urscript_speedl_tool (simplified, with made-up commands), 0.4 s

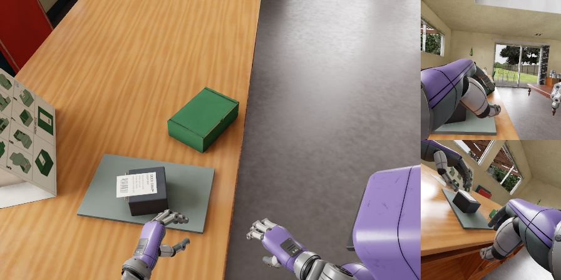R 137 859 443, -30 87 40, -52 -50 69, 50, tips 14 14 125, 21 79 126, 4 80 125, -13 80 122. L -50 827 469, 68 53 51, 16 58 -80, 34, tips 15 -22 124, 21 -71 125, 4 -71 125, -12 -72 122. Base. Camera 1737, 1 73 68, 100 -2 0

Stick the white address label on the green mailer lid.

right: speedl(in_tool([0.000, 0.000, 0.000, 0.00, 0.00, 0.00]), a=5)
right: rq_move(121)
right: set_thumb([0.000, 0.000, 0.000])
right: set_index([0.000, 0.000, 0.000])
right: set_middle([0.000, 0.000, 0.000])
right: set_ring([0.000, 0.000, 0.000])
left: speedl(in_tool([0.000, 0.000, 0.000, 0.00, 0.00, 0.00]), a=5)
left: rq_move(165)
left: set_thumb([0.000, 0.000, 0.000])
left: set_index([0.000, 0.000, 0.000])
left: set_middle([0.000, 0.000, 0.000])
left: set_ring([0.000, 0.000, 0.000])
set_base([-0.002, 0.057, -0.083])
